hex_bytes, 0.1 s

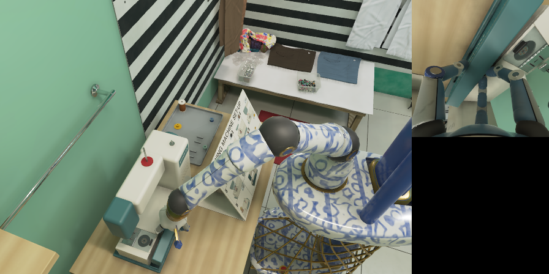R -134 1016 447, -24 96 15, -92 -28 27, 28, tips 0 -33 147, 11 13 143, -11 12 143. Base. Camera 1102, 0 77 64, 100 1 0

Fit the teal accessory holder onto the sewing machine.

8027FC80C800800800E81800800800800800800800800800800800800
